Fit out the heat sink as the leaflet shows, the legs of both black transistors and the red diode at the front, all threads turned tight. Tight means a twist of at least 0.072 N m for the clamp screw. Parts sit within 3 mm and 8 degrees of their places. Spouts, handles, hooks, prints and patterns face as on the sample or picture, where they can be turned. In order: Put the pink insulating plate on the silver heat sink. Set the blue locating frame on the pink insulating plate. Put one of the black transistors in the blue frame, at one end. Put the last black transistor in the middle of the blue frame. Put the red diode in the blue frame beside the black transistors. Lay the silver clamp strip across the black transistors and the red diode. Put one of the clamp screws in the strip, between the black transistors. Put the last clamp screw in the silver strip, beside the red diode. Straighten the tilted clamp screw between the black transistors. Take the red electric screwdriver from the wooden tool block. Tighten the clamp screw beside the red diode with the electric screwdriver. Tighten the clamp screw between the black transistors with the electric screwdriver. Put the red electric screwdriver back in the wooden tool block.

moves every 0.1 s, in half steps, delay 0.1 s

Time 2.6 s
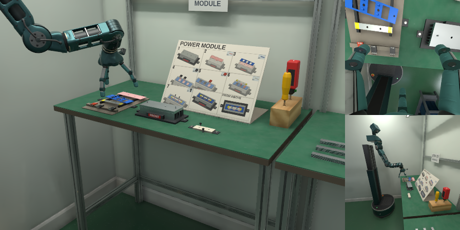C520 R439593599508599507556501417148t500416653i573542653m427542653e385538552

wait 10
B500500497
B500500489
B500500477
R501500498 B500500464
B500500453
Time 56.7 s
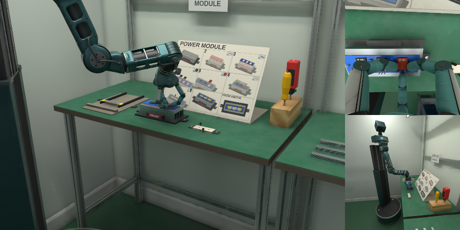C520 R493611584507599507546503411021t500480636i517510637m485509636e435553542

hold
hold
hold
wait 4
Ri499500499
R500498500t500501500i499500500
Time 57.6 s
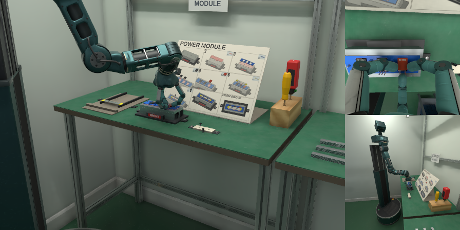C520 R493611585507599507546503411021t500480636i517510637m485509636e435553542

R500496500t500499500i501500500m499501500
R500492500t500498500i502501500m498501500
R500488500t500497500i503501500m497502500
R500482500t500495500i504502500m495503500
R492472504
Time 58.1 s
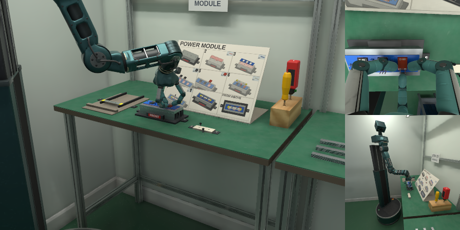C520 R493610585507599507546503411024t500479636i519511637m483510636e435553542

R483466510502500501500
R463472521507500497500
R445482530514498490500
R426492539520498485500
R417498545525498481500m499500500
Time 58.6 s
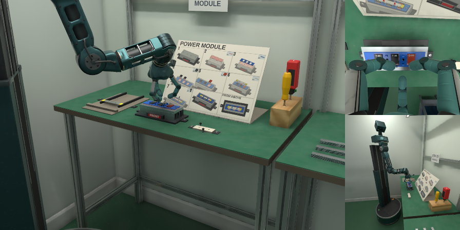C520 R489604588509599510546505411032t500475636i522512637m479512636e429555541

R411504550528498481500
R407508552524498483500
R406508554514500490500
R411506555504500498500
R415506555490498510500
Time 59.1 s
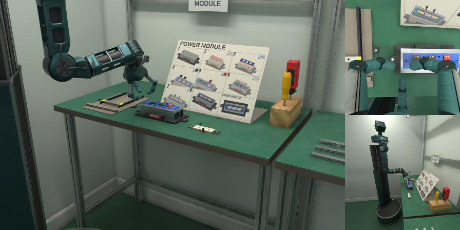C520 R465604602524592530549515414033t500475636i522512637m479512636e407557531

R419506553480498518500
R422506553472498522500
R423506551472498522500
R435508545472498522500
R446512535473498520500
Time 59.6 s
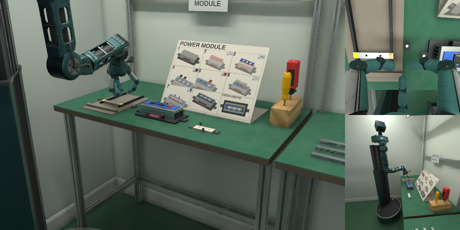C520 R444606615511598514549507413033t500475636i522512637m479512636e412557536

R452522530481500516500
R457532526491500509500
R472534515
R488528506
hold
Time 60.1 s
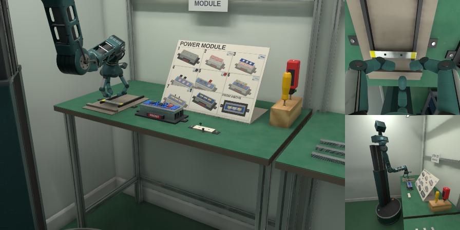C520 R432611622500600500549500413033t500475636i522512637m479512636e415556546

R500506500
hold
R501500498
hold
hold
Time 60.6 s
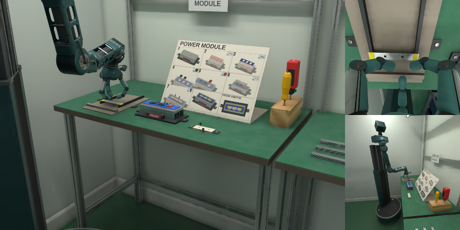C520 R431614622500600500549500413033t500475636i522512637m479512636e415556546

R500500500
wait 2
R503500507
R507502515500502500500
R513512524500506500500
R516520526500506500500
R512526518500504500500
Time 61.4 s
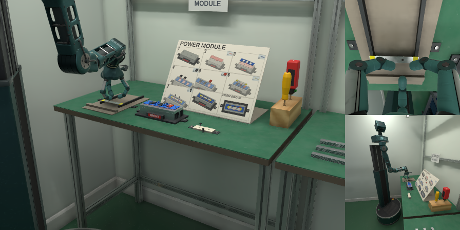C520 R433615625500600500547500412033t500475636i522513637m479512636e416556548

R505526506
R500522500
R498514499500500500500
R500506500
R500504500
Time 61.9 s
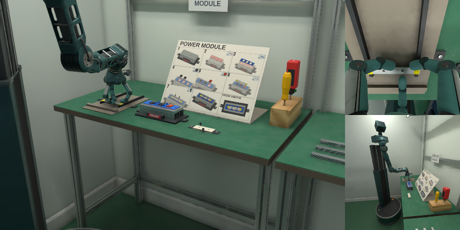C520 R434621627500600500546500411033t500475636i522513637m479512636e417555551

hold
hold
Rt500503500i497498499m502499500
Rt500505500i495497499m504498500
Rt500505500
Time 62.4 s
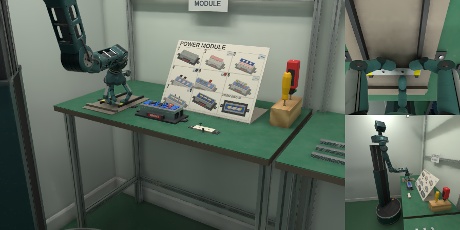C520 R434621627500600500546500411031t500476636i521512637m479512636e417555551

Rt500504500i496498500m504498500
Rt500503500i497498500m504498500
Rt500499500i499500500m501500500
Rt500499499i499499499m502499499
R500500500t500499499
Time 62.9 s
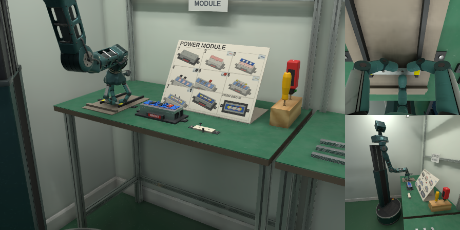C520 R434621627500600500546500411022t500480636i516509636m483510636e417555551

Rt500502499i497498499m503498499
hold
hold
R500498500
R500494500i498499499
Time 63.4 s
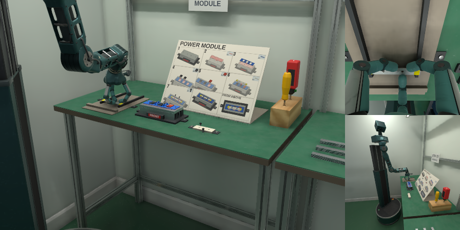C520 R434621627500600500546500411022t500480636i516509636m483510637e417555551

R500488500
R500482500
R500480500
R500480500
R500482500
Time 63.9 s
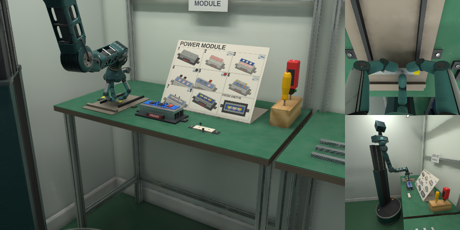C520 R434617627500600500546500411021t500481636i516509636m483510637e417555551

R500486500
hold
hold
hold
R500490500
R504478498
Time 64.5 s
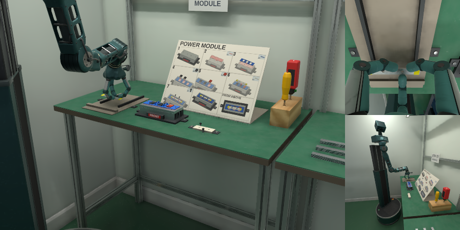C520 R434615627500600500546500411021t500481636i516509636m483510637e417555550

R514462490
R531454480
R554460465495500504500
R574474454489500505500
R587486449489498505500
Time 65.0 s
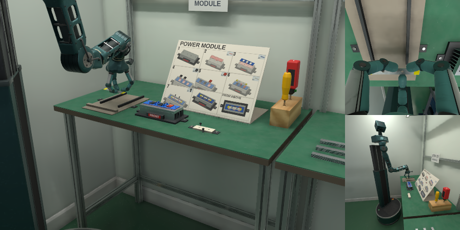C520 R440606623499600499546500411021t500481636i516509636m483510637e418555549

R589496445489498505500
R591500444489498505500
R592502442489500505500
R592500442490500503500
R592500442490500503500
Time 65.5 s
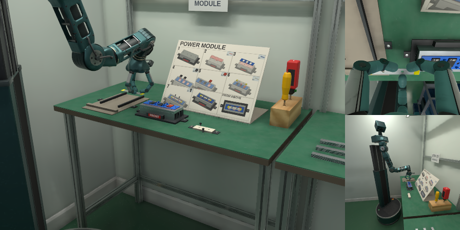C520 R462605609495599490547494412021t500481636i516509636m483510637e428553552

R591502444488498504500
R589502445488498504500
R579504450490498503500
R565506460493500503500
R544512472
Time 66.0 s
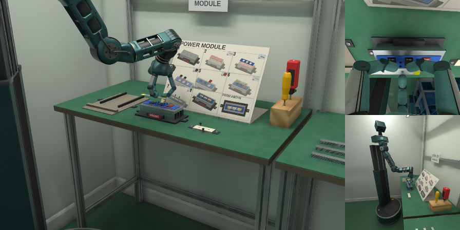C520 R483605596491598483548489413021t500481636i516509636m483510637e443548554

R525512486
R509510494
hold
hold
hold
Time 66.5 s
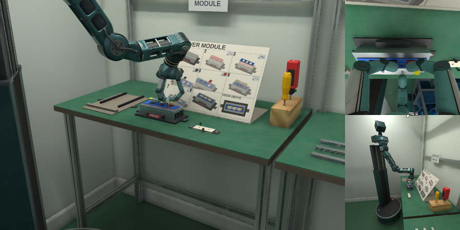C520 R491608590490598480548487413021t500481636i516509636m483510637e448546554

hold
R497504500498498499500
R497508500500498497500
R497512500
R500512500
R500508500
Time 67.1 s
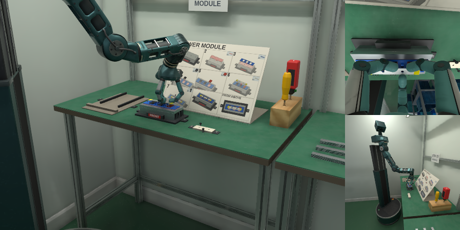C520 R491609590492598480548486414021t500481636i516509636m483510637e447546554

R500504500
R502502501
R502502501
R502502501
hold
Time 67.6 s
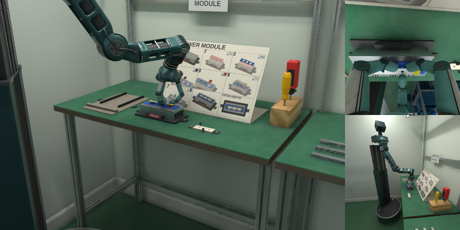C520 R491610590492598480549486414021t500481636i516509636m483510637e447546554

R500502500
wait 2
Ri499499499m502499498
R500500500t500498501i501501500m500500499
R500496500t500496500i504502500m498501499
R500492500t500496501i505503501m497502500
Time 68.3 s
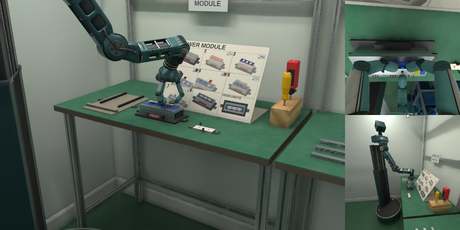C520 R491611590492598480549487414022t500481636i516509636m482510637e447546554

R500484500t500497500
R500478500i502501500
R507472493
R515468486
R525474478506506492500
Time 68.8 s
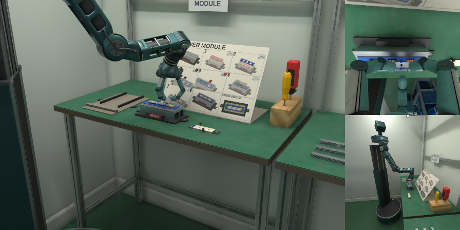C520 R492606590492598480549487414030t500477636i520512636m480512637e447546554

R528486473513510485500
R534498465518514478500
R538502460518516474500
R544508455518516474500
R550510452519516477500
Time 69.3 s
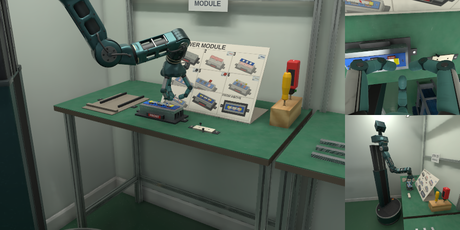C520 R501603582507600493537491408030t500477636i520512636m480512637e443549547

R562510446512520489500
R572512438508524503500
R575516438504524515500
R570520442502524521500
R555530456500516517500
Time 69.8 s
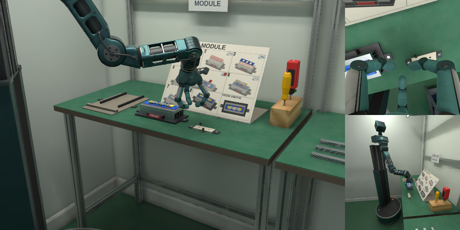C520 R517607567507600500519499402030t500477636i520512636m480512637e449548540

R539542469500510510500
R517542483
R506530492
R498516499
hold
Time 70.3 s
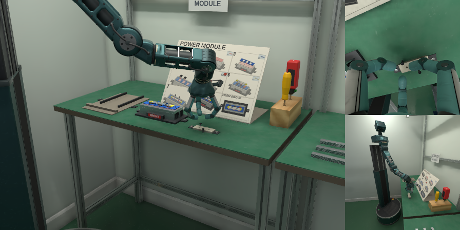C520 R524615561500600500512500401030t500477636i520512636m480512637e463539538

hold
R500500500
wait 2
R500506500t500505500i496498500m504497500
R500512500
R498518499t500505500i496498500m505497500
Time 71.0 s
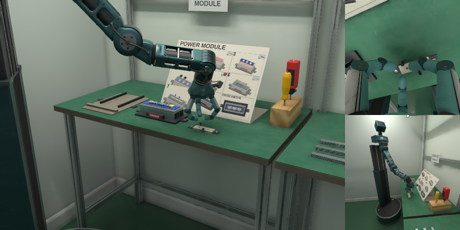C520 R524616561500600500513500401026t500479636i519511636m481511637e463539538

R498520499t500504501i496498500m504498500
R500518500t500499500i499499499m501499499
R500512500t500500499i498499498m502499498
R499506502t500499500i499500500m501500500
Rt500502499i498499499m502499499
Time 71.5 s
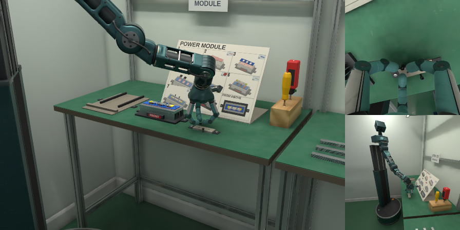C520 R524620561500600500513500401018t500482636i515508635m485508635e465537538

Rt500502500i498499500
hold
Rt500504501i498499501m502499501
Rt500504501i497498501m503498501
hold
Rt500505500i496498500m504498500
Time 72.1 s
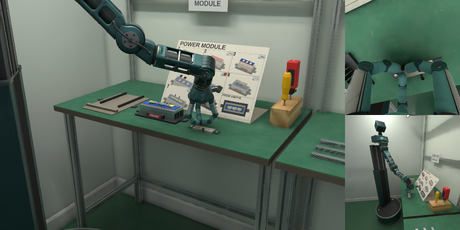C520 R523621561500600500513500401011t500486636i512507636m488507636e465537538

Rt500505500i496498500m504498500
Rt500505500i496498500m504498500
Rt500505500i496498500m504498500
Rt500501499i497499498m503499498
Rt500501497i496498496m503498496
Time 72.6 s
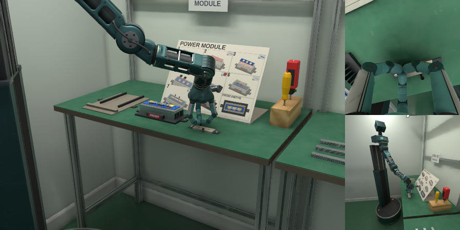C520 R524620562500600500513500401003t500492638i509505638m491505638e465537538

R500502500t500501497m504498496
R500498500
R500492500i497499498
R500488500
R500484500
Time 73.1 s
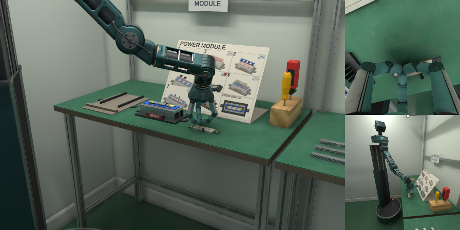C520 R524620561500600500513500401003t500490636i509505637m491505636e465537538

R500482500
R500482500
R500484500
R500488500
R500492500
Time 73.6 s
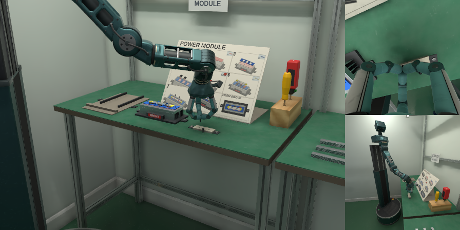C520 R524615562500600500512500401003t500490636i509505637m491505636e463539538

hold
hold
hold
R500490500
R497478500
R490458508
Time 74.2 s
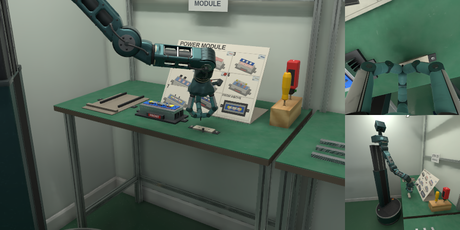C520 R524613562500600500512500401003t500490636i509505637m491505636e462539538

R479446517500498500500
R457448533500492500500
R437462548500484500500
R422478563499478502500
R417492566499478502500
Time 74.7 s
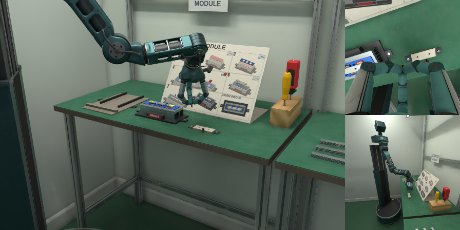C520 R516603568501600500518500402003t500490636i509505637m491505636e453545540

R414500567499480502500
R415502565502480501500
R415502565502478501500
R418502565502476501500
R428506557500480500500
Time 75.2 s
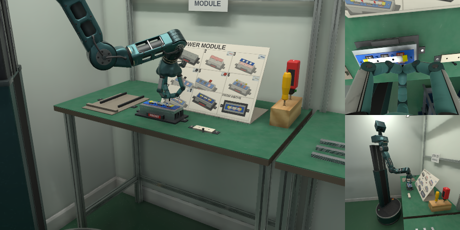C520 R492602586500600500538500408003t500490636i509505637m491505636e439551544

R443508546500488500500
R463514528502494501500
R481514513502498501500
R492510504
hold
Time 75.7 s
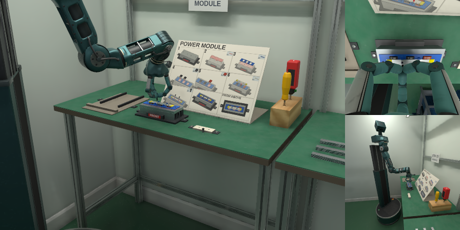C520 R481605595500600500546500411003t500490636i509505637m491505636e433553546

hold
Rt500502499i497498497m503498497
hold
hold
R502504501
R502510501
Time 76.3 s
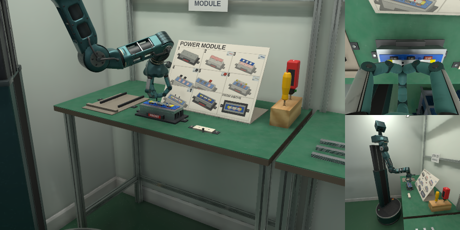C520 R481605595500600500545500411003t500490637i509505636m491505636e432553546

R502512501
R500512500
R500512500
R498512499
R498510499
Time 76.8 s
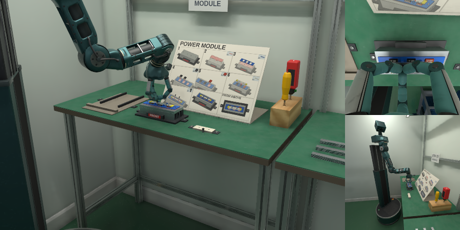C520 R481607595500600500546500411003t500490637i509505636m491505636e432553546

R500508500
hold
R501504498i498499499m502498499
hold
Rm501498500
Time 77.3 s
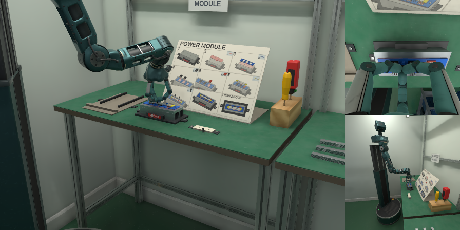C520 R481609595500600500546500411003t500489638i508505635m492505635e432553546

hold
hold
Rt500504497i498498499m500498500
Ri498498500m500498501
Ri499498500m500498501
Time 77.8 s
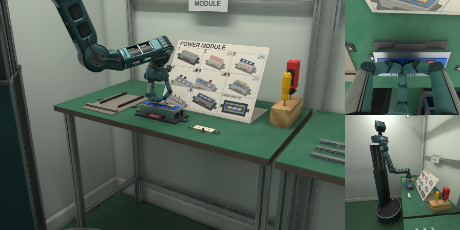C520 R482609595500600500545500411003t500489638i508505635m492505635e432553546

Ri499498499m500498500
Ri498498499m500498501
Rt500503497i499498499m500499500
Rt500501499i500499500
R498500499t500499500i501500500m499500500
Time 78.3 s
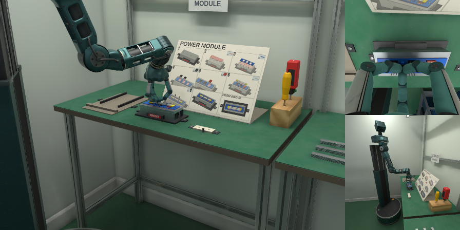C520 R482609595500600500545500411003t500489638i509505636m492505635e432553546

R498498499t500498500i501501500m499501500
R500494500t500497500i502501500m498501500
R500486500t500497500i503502500m497502500
R503480500t500496499i504502500m496502501
R510476490
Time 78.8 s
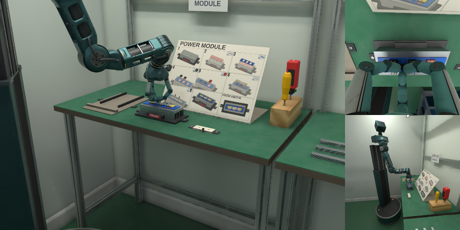C520 R481608595500600500546500411008t500486638i510506636m490506635e432553546

R518476481
R528482471505506493500m498501501
R535490461508512486500
R539498452512518479500t500501500
R545502446514520476500
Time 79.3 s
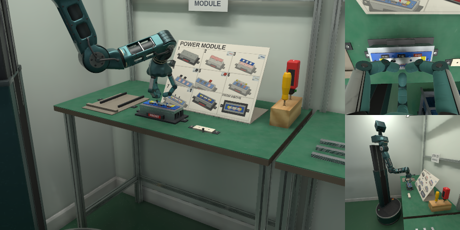C520 R487603590505600503542500409015t500484637i513508636m487508636e432554544

R552506439514522473500
R560508435513522475500
R563510432510522482500
R564510433506522492500
R566508434500522507500
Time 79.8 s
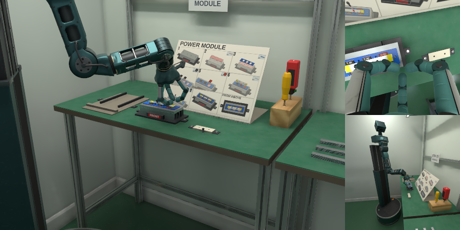C520 R499604576525596511527504404014t500485637i513508636m486508636e426556536

R566508434495522518500
R566506437492522526500
R562508439490522528500
R554510447492520529500
R544516458492518526500
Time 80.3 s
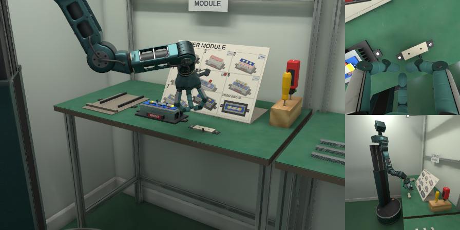C520 R517606557513599504505503400014t500485637i513508636m486508636e445550534

R538528463496514517500
R531538466
R518538478499502502500
R507528493
R501516498
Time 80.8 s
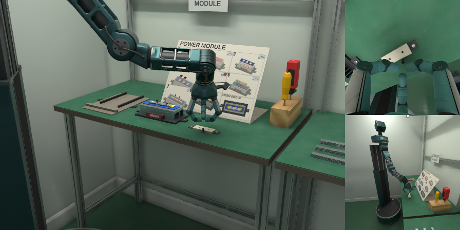C520 R525614548499600500495500400014t500485637i513508636m486508636e461541532

hold
hold
hold
hold
R499506502
R497512500
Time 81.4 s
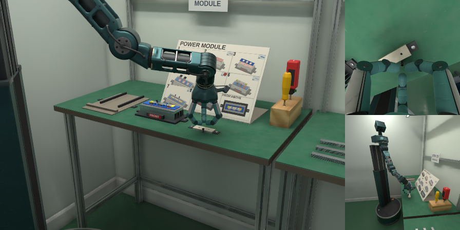C520 R526616548500600500495500400014t500485637i513508636m486508636e461540531

R497518500
R497520500
R500516500
R500512500
hold
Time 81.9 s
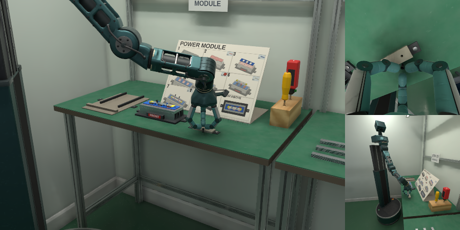C520 R525620548500600500495500400014t500485637i513508636m486508636e462539532

hold
hold
Rt500505500i496498500m504498500
hold
Rt500505500m504498500
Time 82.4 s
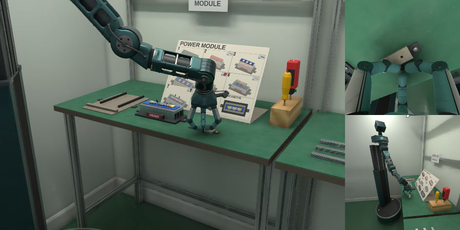C520 R525620548500600500495500400011t500487637i512507636m488507636e463539531

Rt500505500i496498500m504497500
Rt500505500i496498500m504498500
Rt500505500i496498500m504498500
Rt500501498i498499498m502499498
Rt500502497i497498496m504498496
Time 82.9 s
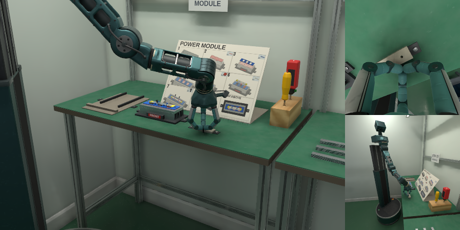C520 R525620548500600500495500400003t500492638i509505638m491505638e463539532

hold
R500498500t500502498i497498497
R500494500
R500490500
R500486500
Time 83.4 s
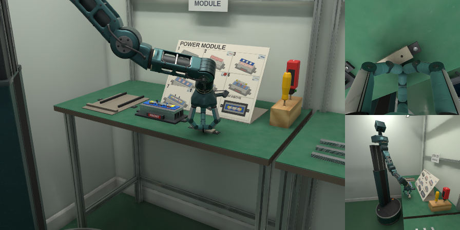C520 R525620548500600500495500400003t500491636i509505636m491505637e462539532

R500484500
R500482500
R500482500
R500486500
R500490500
